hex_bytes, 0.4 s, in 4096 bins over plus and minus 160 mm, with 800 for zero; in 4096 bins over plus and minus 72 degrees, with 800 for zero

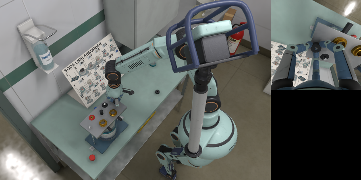R -101 1061 709, -1 100 0, -74 -1 -68, 22, tips 0 -18 146, 16 9 146, -17 10 146. Base. Camera 1283, 0 80 60, 100 0 0

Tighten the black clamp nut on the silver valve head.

8008008008087FED46D06800800800800800800800800800800800800
